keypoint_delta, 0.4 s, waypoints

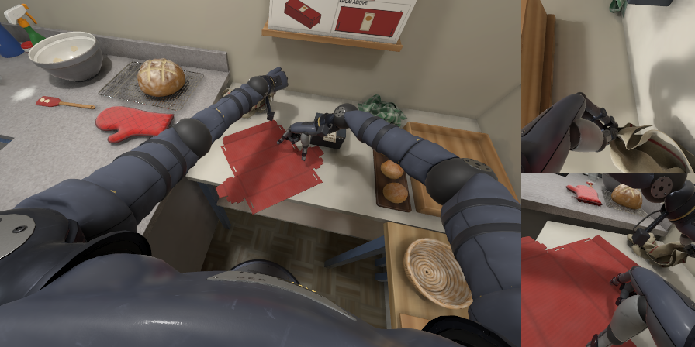R 112 589 453, -25 94 -23, -77 -5 64, 70, tips 15 -13 123, 16 101 125, 6 43 75, -10 40 66, -22 39 60. L 54 524 736, -19 62 76, -92 15 -35, 0, tips 20 -45 124, 24 -56 127, 5 -38 120, -10 -44 56, -22 -42 51. Base. Camera 636, 0 86 51, 100 0 0

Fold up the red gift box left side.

R516498468553508536518511497t500501500i500504498m500500500r500500500l500500500 L513534496491501495499500500t497483493i496517494m500499501r500500500l500500499 B500500500
